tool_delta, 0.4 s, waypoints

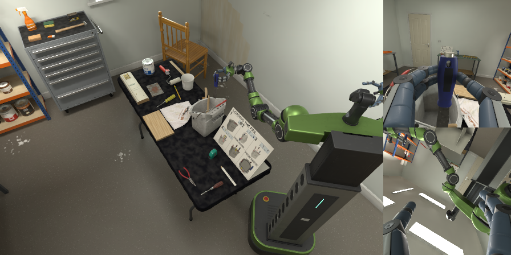R 1041 1041 1120, -95 6 -32, 30 55 -78, 122, tips 0 -70 145, 12 69 147, -12 69 146. L 174 1157 1426, -78 -1 -63, -63 1 78, 31, tips 0 25 145, 12 -24 146, -12 -24 146. Base. Camera 1565, 0 77 64, 100 1 0

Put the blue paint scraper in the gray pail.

R500500500500500500499i500500500m500500500 L484500500500500500485t500480493i500517494m500518494 B500500500
